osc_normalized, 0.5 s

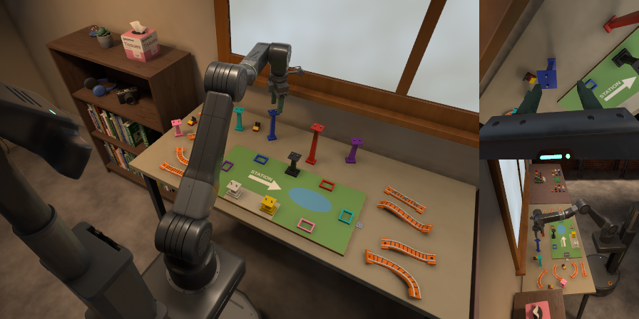R 753 64 1002, 0 0 -100, -69 -73 0, 62. Base. Camera -216 -359 1706, 61 39 -70, 52 -86 -2

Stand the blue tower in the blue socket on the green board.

[0.087, 0.112, -0.086, -0.004, -0.005, -0.055, -0.13, 0.000, 0.000, 0.000]
